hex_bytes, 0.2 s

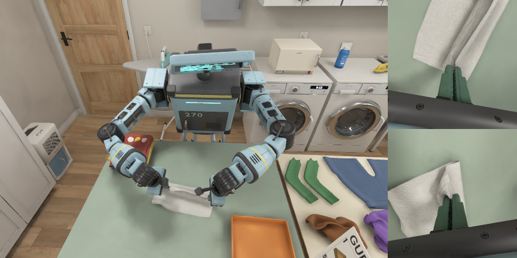R -141 826 624, 25 87 42, 16 -46 87, 3. L 62 815 549, -21 93 30, 0 -31 95, 2. Base. Camera 869, -1 62 78, 100 1 0

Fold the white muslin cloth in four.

80B7427F2717856951F2B8366FC83A7757D678CF59800800800
